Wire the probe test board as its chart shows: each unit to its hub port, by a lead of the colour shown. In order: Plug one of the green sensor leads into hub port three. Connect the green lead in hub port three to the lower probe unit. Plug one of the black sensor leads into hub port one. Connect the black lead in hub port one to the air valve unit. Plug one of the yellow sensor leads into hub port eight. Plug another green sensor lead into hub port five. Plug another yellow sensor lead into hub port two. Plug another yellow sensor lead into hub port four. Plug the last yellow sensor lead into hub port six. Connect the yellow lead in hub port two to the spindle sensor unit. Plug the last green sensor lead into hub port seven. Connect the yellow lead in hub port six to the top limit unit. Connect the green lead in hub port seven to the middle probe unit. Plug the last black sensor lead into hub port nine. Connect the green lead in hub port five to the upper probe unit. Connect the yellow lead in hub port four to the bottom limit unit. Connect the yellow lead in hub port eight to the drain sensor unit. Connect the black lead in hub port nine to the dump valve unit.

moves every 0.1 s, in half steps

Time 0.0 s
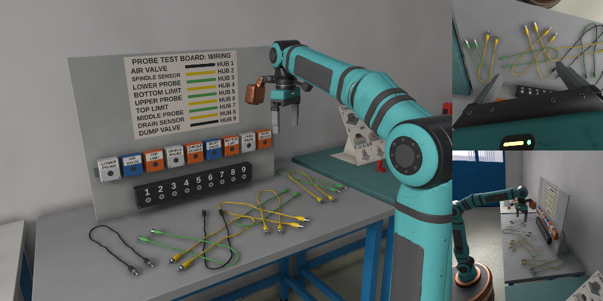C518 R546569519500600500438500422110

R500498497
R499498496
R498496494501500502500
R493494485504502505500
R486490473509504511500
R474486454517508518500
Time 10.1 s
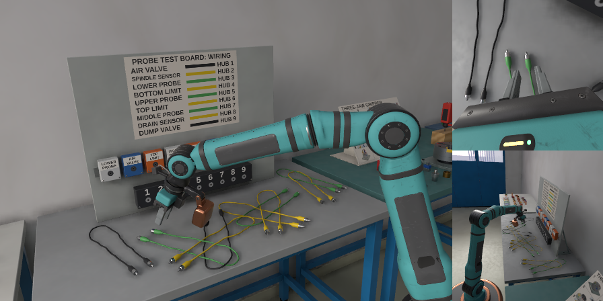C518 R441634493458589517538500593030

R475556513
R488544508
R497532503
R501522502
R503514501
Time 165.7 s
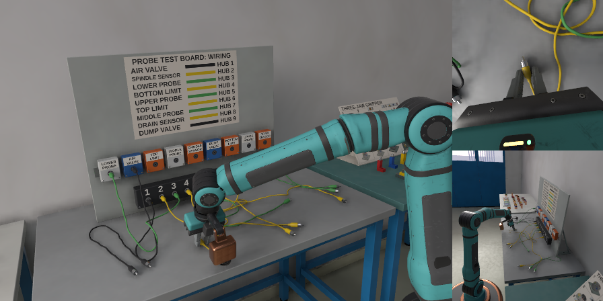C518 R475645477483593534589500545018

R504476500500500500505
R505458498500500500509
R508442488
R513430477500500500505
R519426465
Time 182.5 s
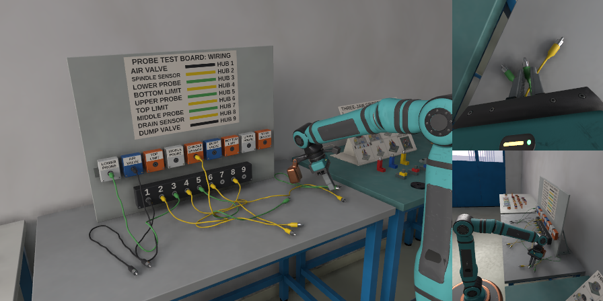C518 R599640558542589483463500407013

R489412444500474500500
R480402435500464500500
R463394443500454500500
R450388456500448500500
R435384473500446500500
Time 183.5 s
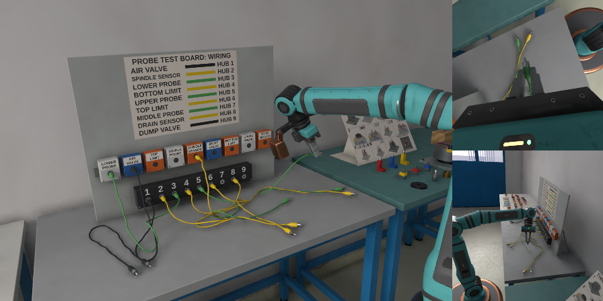C518 R576600544542589516535500406013

R384480487500418500500
R379490485500414500500
R376496483500414500500
R375500483499414502500
R375502481500414503500
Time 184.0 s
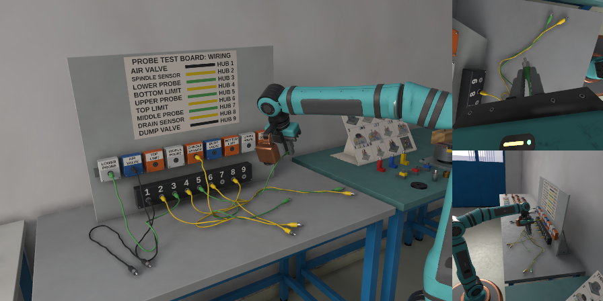C518 R550597541527589537582499443013

R374504481500412503500
R376516480501414502500
R380530479501418502500
R390556483501426502500
R397576488498432502500
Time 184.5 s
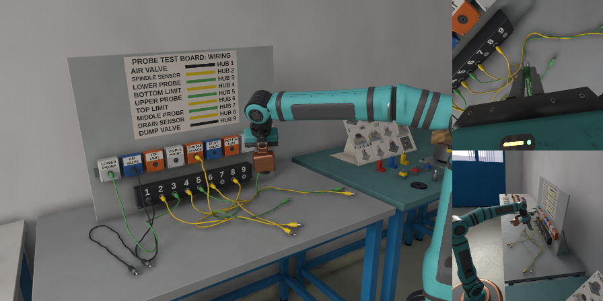C518 R527600537503589546600499495013

R404592501498440502500
R407598516500446502500
R411594536500454502500
R418584550500462502500
R431572558499474502500
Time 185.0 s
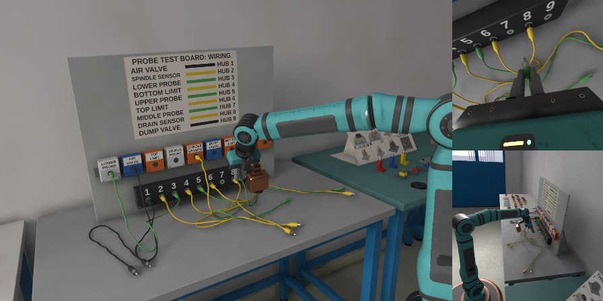C518 R505620541483589542593499538013

R445562556499482502500
R463548547
R477534536
R487520523
R495510511
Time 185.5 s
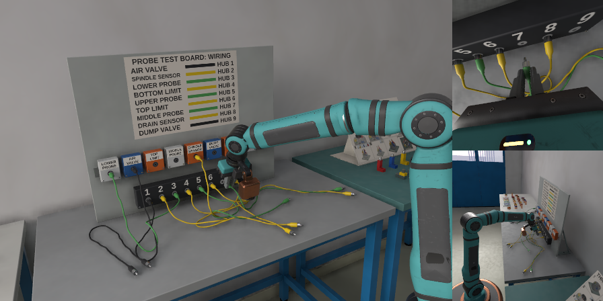C518 R496631550479589540589500545013

hold
R502500501
hold
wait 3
R504498502
hold
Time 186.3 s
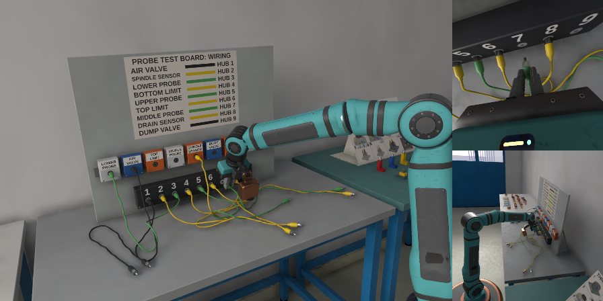C518 R496631551479589540589500545013

hold
hold
hold
R497498505
R495498511
R493498521
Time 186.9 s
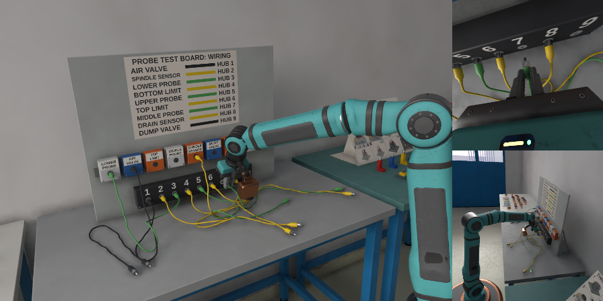C518 R495631552479589540589500545013

R491498524
R491496524
R492496523
R492496516
R494498513
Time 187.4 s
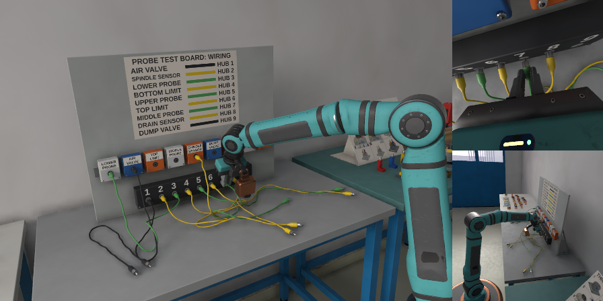C518 R494631557479589540589500545013

hold
hold
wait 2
R499500506
R498500510
R496500514
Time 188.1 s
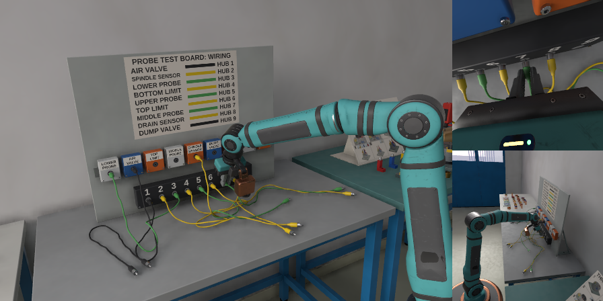C518 R493631557480589540589500545013

R494500517502500501500
hold
hold
hold
R501498503
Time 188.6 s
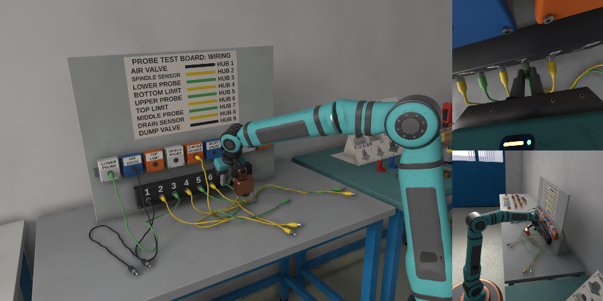C518 R492631559480590540589500545013

R501498498
R502498496
hold
hold
R502498501500500500520
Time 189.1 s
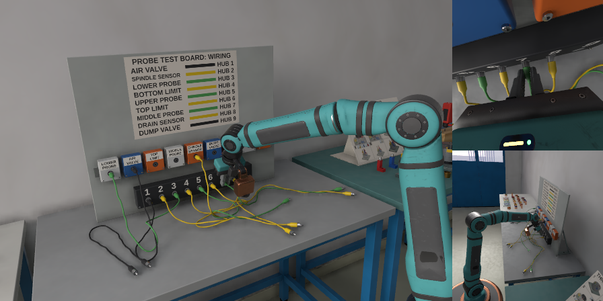C518 R492631559479589541589500545013

hold
hold
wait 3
R501496498
R502494496
R507488490
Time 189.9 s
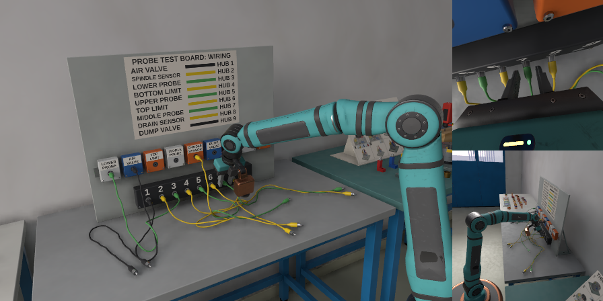C518 R492631558479589541589500545033

R511482481
R521470465
R532462451500502500500
R547450438500508500500
R560440429500516500500
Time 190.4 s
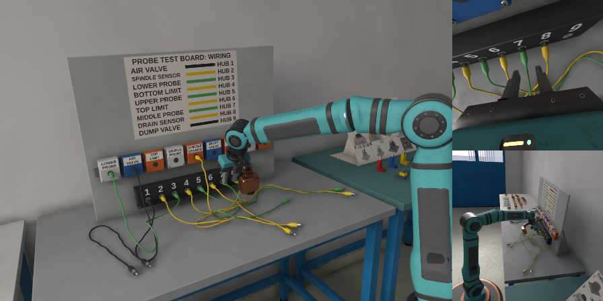C518 R498624550480589541590500543033

R573432426498526499500
R582424428498534499500
R588416442498544499500
R591408458498550499500
R592410478498560500500
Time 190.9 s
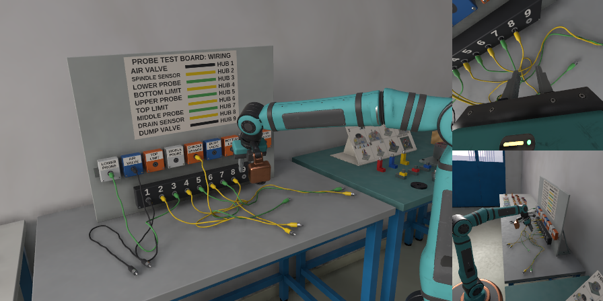C518 R515608537492589544599500516033

R596418495496570499500
R604438505496582500500
R612460511496590500500
R616478511496594501500
R621490511498598499500
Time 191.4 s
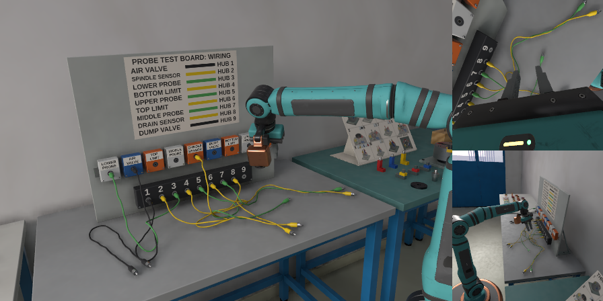C518 R535598538514591540593501464033

R621496510497600499500
R620498510497600499500
R620498508497600503500
R618500507497600503500
R615506505499598502500
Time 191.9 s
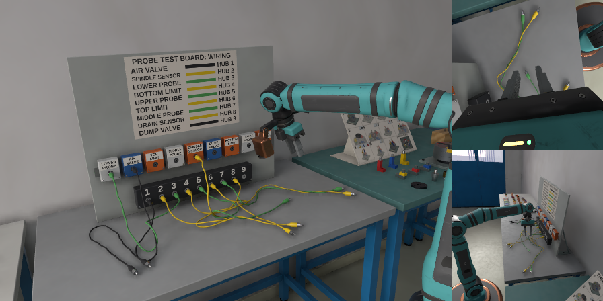C518 R562597540536592516539500408033

R607514508499596502500
R596534514499588502500
R581552524500580502500
R559572540500568502500
R536580555500558500500
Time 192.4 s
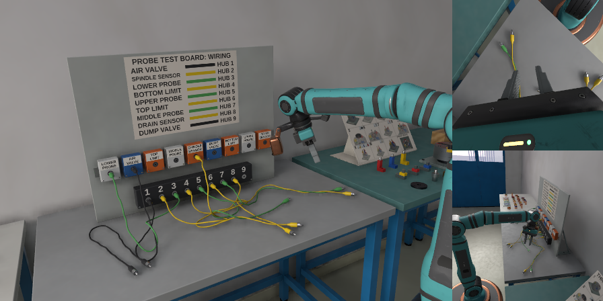C518 R579605543537593494485500401033

R519574562500546500500
R511558555500534500500
R505536539501520502500
R502518521503510501500
hold
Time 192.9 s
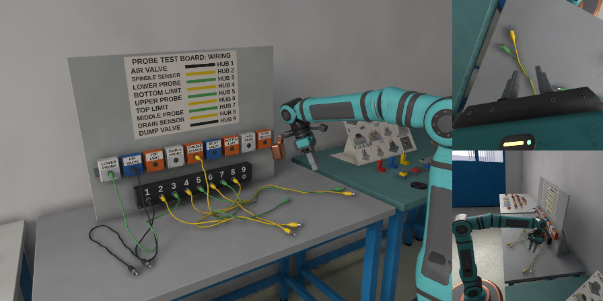C518 R581617554534593485461500408033

R501500502
R500498500500500500500
hold
hold
R501498497
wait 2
R500498496
hold
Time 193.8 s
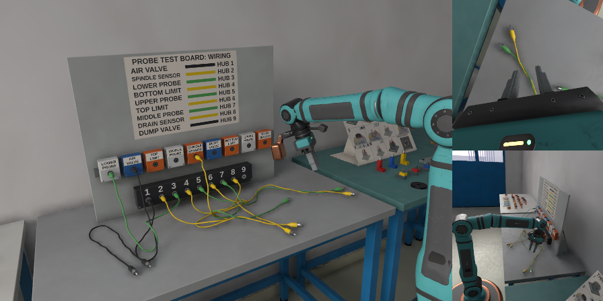C518 R581618554534593485461500408033

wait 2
R503498497
R508500494
R526504484
R543510474
R567516463500498500500
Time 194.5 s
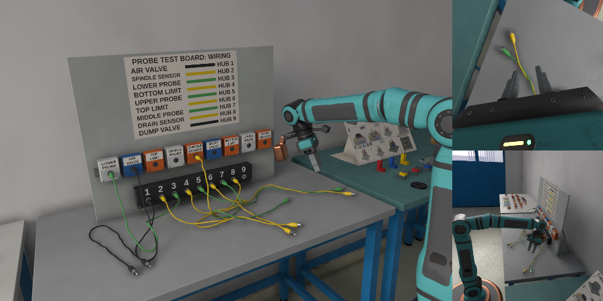C518 R584618552534593485461500408033

R581522461
R583526476
R576528499500498500500
R554524524
R534520537
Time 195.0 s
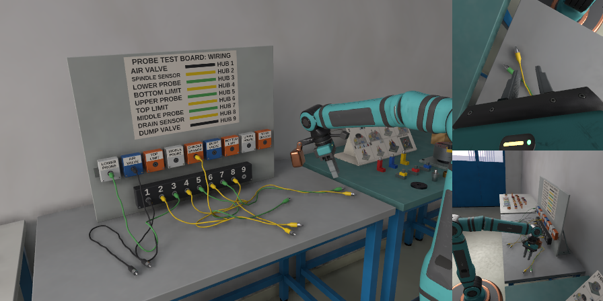C518 R600624549534593485462499407033

R517512534
R508506523
hold
hold
hold
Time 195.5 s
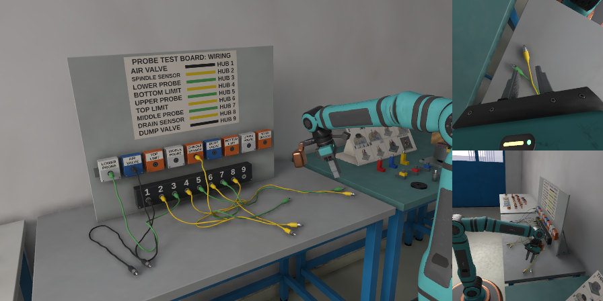C518 R602626554535593486462500407033

R507506495
R515518494
R528536490502498499500
R538552488502498499497
R544562485
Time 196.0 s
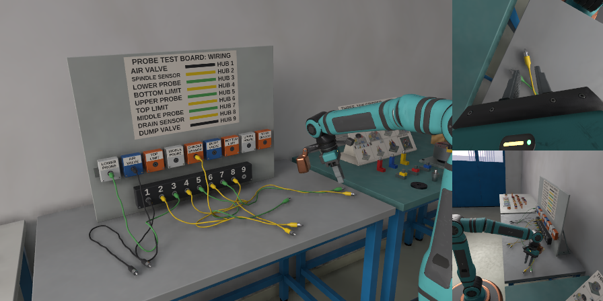C518 R607633553535593486463500407030

R540562487
R528556490
R517548495
R509534496
R504522498
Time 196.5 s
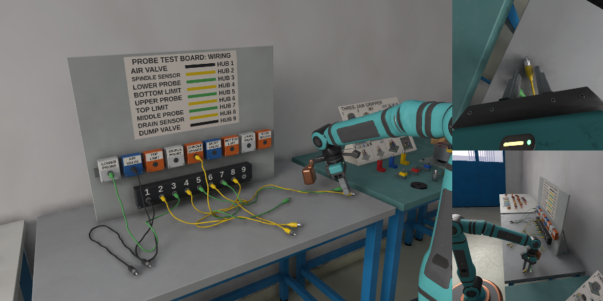C518 R611644552535593486463500407030

R501510497
R501504497
hold
R501498497500500500470
hold
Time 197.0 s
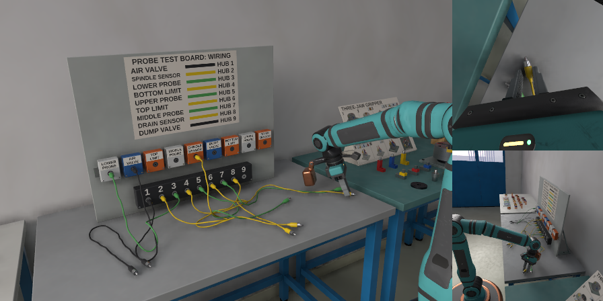C518 R612645551535593486463500407014

hold
hold
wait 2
R499496498
R499492498
R498480496
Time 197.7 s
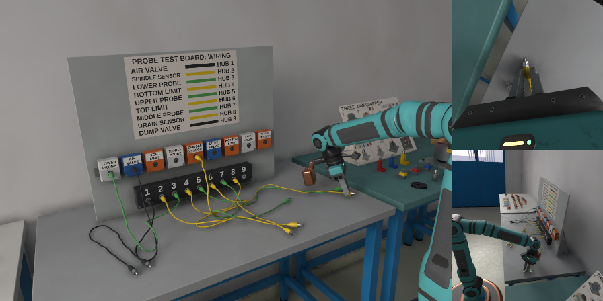C518 R611644552535593486463500407013

R496464495500498500500
R483440490500492500500
R468420485500486500500
R450402477500476500500
R434392474500470500500
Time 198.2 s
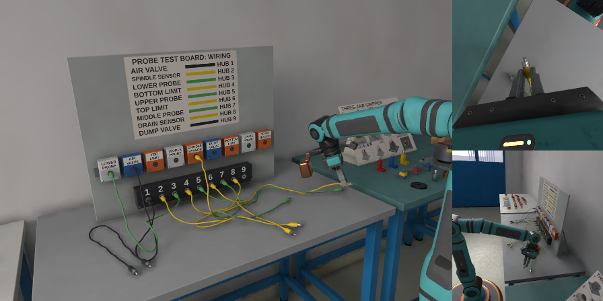C518 R607632550536593489470500405013

R423388471500466500500
R417386472500464500500
R413388471498462500500
R409394469498460500500
R402408467498456500500
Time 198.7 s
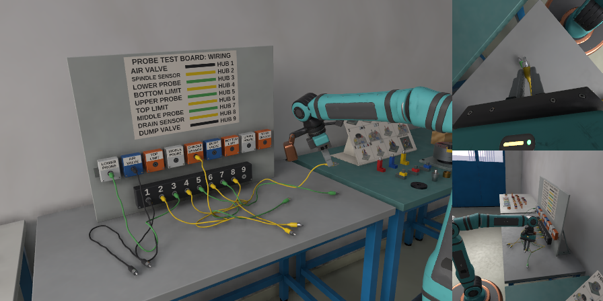C518 R589609544538593499497500400013

R392428466500452500500
R380452463500448500500
R371472460500444502500
R363486458500440502500
R360494456500438502500
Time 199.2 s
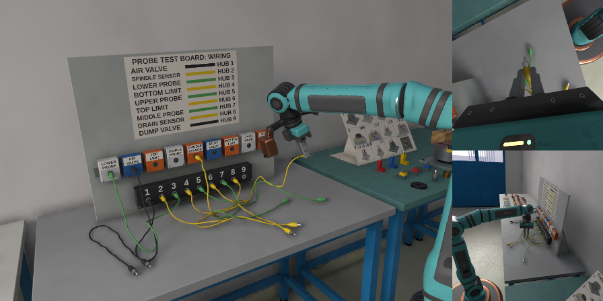C518 R564599536536592514535500406013

R359498456500438500500
R357498456500438500500
R357498457497438501500
R356498455499438502500
R356500454499438502500
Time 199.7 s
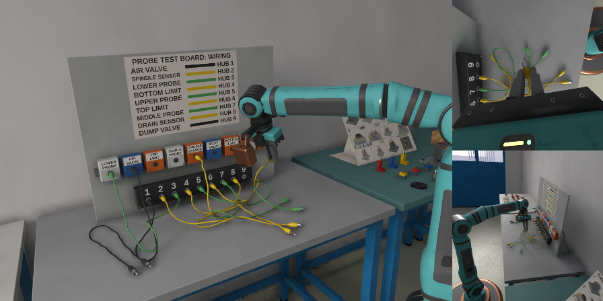C518 R537598528528592526569500428013

R357500454499438501500
R356498454498438501500
R356498455498438501500
R354498455501438502500
R356500454501438502500
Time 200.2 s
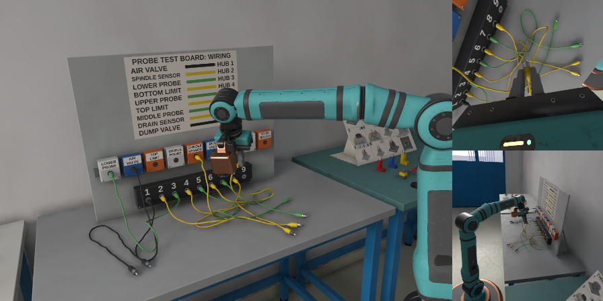C518 R504598518512593536595499469013

R354498454501438502500
R354498453500438500500
R355498457498440500500
R357498464498440500500
R360498482500444502500
